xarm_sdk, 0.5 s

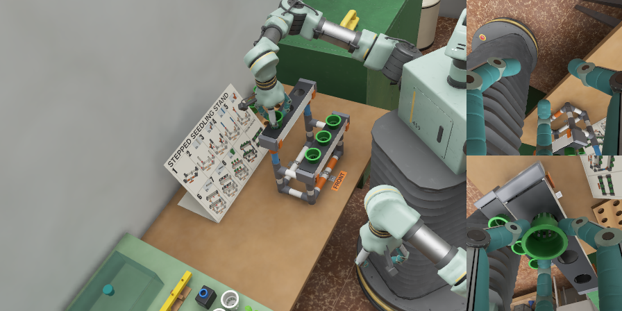R 456 -262 343, -5 -2 -100, -40 -92 4, 37, tips 0 -27 146, 23 13 146, -23 13 146. L 415 238 270, -1 -6 -100, 98 20 -2, 62, tips 0 39 146, 34 -19 146, -34 -20 146. Base. Camera 747 670 1329, -9 -65 -75, -91 36 -20
right.set_servo_cartesian([455.6, -262.0, 343.1, 177.8, 1.9, -23.8])
right.set_gripper_position(222)
right.move_thumb(0.0, -26.6, 146.0)
right.move_index(23.3, 12.7, 146.2)
right.move_middle(-22.8, 13.5, 145.9)
left.set_servo_cartesian([414.6, 238.3, 270.5, -178.9, 3.5, 101.9])
left.set_gripper_position(368)
left.move_thumb(0.0, 38.7, 146.0)
left.move_index(33.6, -19.3, 146.3)
left.move_middle(-33.5, -19.6, 145.9)
base.move(0.0, 0.0, 0.0)

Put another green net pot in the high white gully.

right.set_servo_cartesian([455.1, -262.8, 329.2, 177.9, 1.9, -23.8])
right.set_gripper_position(134)
right.move_thumb(0.0, -19.5, 143.8)
right.move_index(12.3, 7.0, 142.0)
right.move_middle(-12.8, 7.4, 141.9)
left.set_servo_cartesian([414.8, 237.8, 270.5, -178.9, 3.4, 101.9])
left.move_thumb(0.0, 38.0, 146.0)
left.move_index(33.3, -19.2, 146.3)
left.move_middle(-33.0, -19.6, 145.9)
base.move(0.0, -0.2, 0.0)
